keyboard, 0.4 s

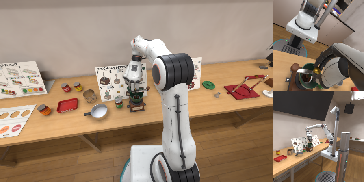R 2 538 503, 0 100 -1, -24 -1 -97, 19, tips 22 46 176, 33 86 177, 9 86 177, -14 57 86, -30 58 78. Base. Head -1 48. Camera 1551, 0 75 67, 100 0 0

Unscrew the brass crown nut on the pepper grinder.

> f1 q25 x15 thumb 0 -4 2 index 0 2 1 middle -1 2 0 ring -1 1 -4 little -1 1 -4
